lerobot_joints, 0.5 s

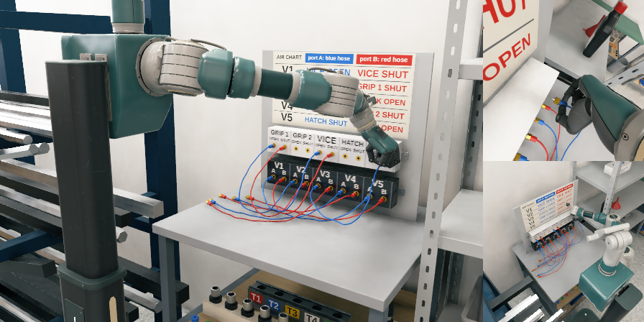R joints 76 45 -86 63 51 -80 118, 678 -393 188, 23 14 -96, 2 -99 -14, 1, tips 19 35 106, 19 56 108, 6 45 63, -10 43 56, -22 42 51. Torso joints 866. Base. Camera -649 -842 562, 78 57 -26, 59 -80 0
{"j1.pos": 75.7, "j2.pos": 45.4, "j3.pos": -85.5, "j4.pos": 63.5, "j5.pos": 51.2, "j6.pos": -79.6, "j7.pos": 118.1, "grip.pos": 1, "thumb_x.pos": 18.8, "thumb_y.pos": 34.7, "thumb_z.pos": 106.1, "index_x.pos": 18.6, "index_y.pos": 56.3, "index_z.pos": 107.6, "middle_x.pos": 6.5, "middle_y.pos": 44.9, "middle_z.pos": 62.7, "ring_x.pos": -10.1, "ring_y.pos": 42.8, "ring_z.pos": 55.7, "little_x.pos": -22.1, "little_y.pos": 42.3, "little_z.pos": 50.7, "t1.pos": 865.7, "forward.pos": 0.0, "left.pos": 0.0, "turn_left.pos": 0.0}

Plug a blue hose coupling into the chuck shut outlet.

{"j1.pos": 76.0, "j2.pos": 43.1, "j3.pos": -85.2, "j4.pos": 59.4, "j5.pos": 51.0, "j6.pos": -78.8, "j7.pos": 116.6, "grip.pos": 0, "thumb_x.pos": 19.6, "thumb_y.pos": 41.6, "thumb_z.pos": 103.0, "index_x.pos": 19.5, "index_y.pos": 50.4, "index_z.pos": 104.5, "middle_x.pos": 6.5, "middle_y.pos": 44.2, "middle_z.pos": 63.3, "ring_x.pos": -10.5, "ring_y.pos": 42.7, "ring_z.pos": 55.5, "little_x.pos": -21.8, "little_y.pos": 42.4, "little_z.pos": 50.8, "t1.pos": 865.7, "forward.pos": 0.2, "left.pos": 0.0, "turn_left.pos": 0.0}
